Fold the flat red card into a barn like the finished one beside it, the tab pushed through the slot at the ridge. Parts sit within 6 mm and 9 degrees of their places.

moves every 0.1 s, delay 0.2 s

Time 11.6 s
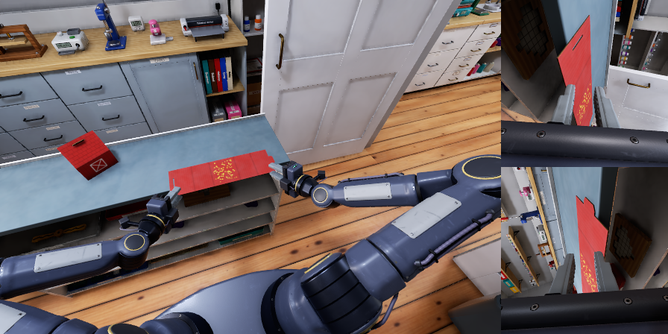C550 R519651372440531574514595471024e611584307 L439652347515529595502404529024e365604266

hold
R500500499
hold
hold
hold
hold
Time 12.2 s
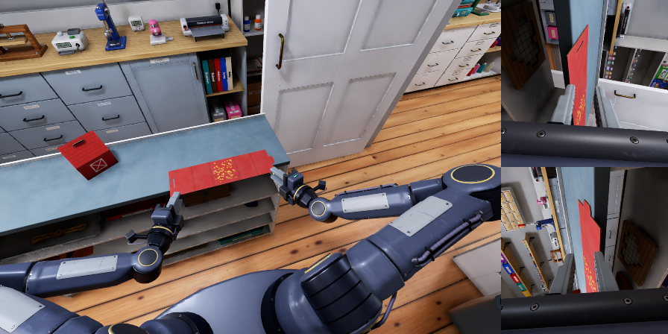C551 R519653370444526579510596476024e612589308 L439653345506523597500403523024e365611269

R500500500
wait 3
R500503500505505501500 L500504500504494501500
R500508501509510502500 L500508500508488501500
R499512502511513503500 L500512502510485501500
R499511503512514503500 L498511503511485502500
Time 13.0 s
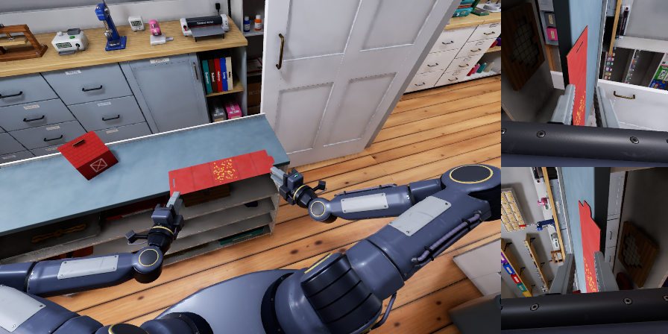C550 R520654371448522582508598480024e612597312 L439654345500519598500402519024e368621274

R499511504512515503500 L498511505511484502500
R498510507511514503500 L498509509510485502500
R496506512507509502500 L496506514506490501500
R494503517503504501497 L494503518503495500497
R494500518 L494500518501498500500
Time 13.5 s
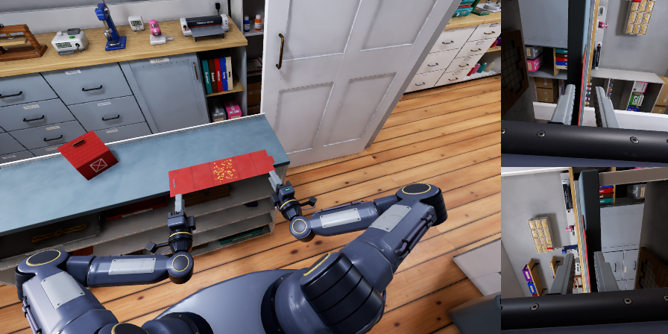C551 R518660373469502595500600498024e607627321 L438660348474501596500400501024e378642284

R495499514 L495500514
R497499508 L497499508
hold
R500499500501500500497 L500499499500500500497
R500499499 L500500499
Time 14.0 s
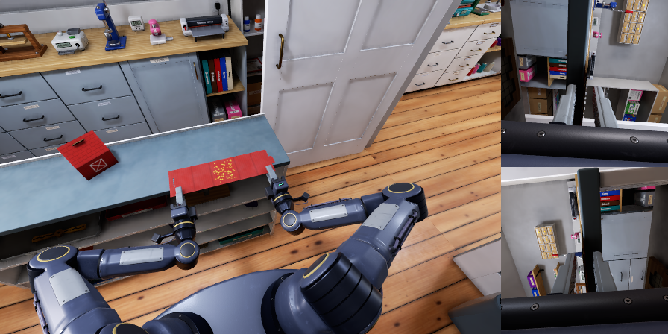C551 R516661381471500596500600500021e604627324 L436660356471500596500400500021e379641285

R500499499500500500497 L500500499500500500497
hold
R500499499500500500497 L500499499500500500497
hold
R500499499500500500497 L500499499500500500497
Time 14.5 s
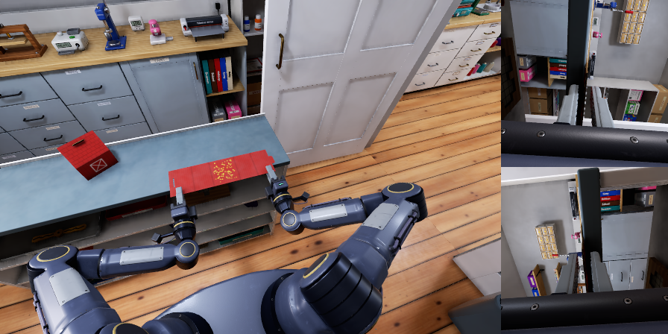C551 R516660381471500596500600500012e604627324 L436660356471500596500400500012e379641285

hold
R500499499500500500497 L500499499501500500497
hold
R500500499500500500497 L500500499500500500497
hold
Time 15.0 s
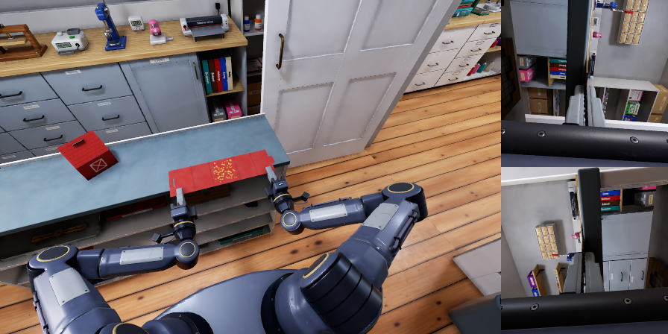C551 R516660381471500596500600500002e604627324 L436660356471499596500400500001e379641285

hold
R500499499500500499500
R500497499501500496500 L500497499499500503500
R500495499503500492500 L500494499498500508500
R499491499504500488500 L500490500496500513500
R499488499505500484500 L501487500495500516500
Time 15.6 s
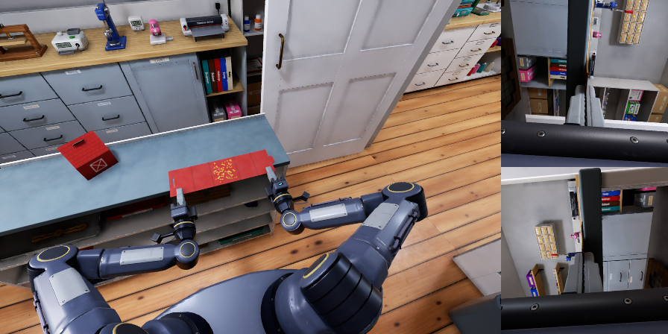C551 R516660381471500596504600501001e604625325 L436660356471500596503400501001e379640286

R498487499505500482500 L502486500495500517500
R497488499506500482500 L502487500495500518500
R497488499506500482500 L503487501495500518500
R496488499505500482500 L504487502495500518500
R495488501505500482500 L504487504494500518500
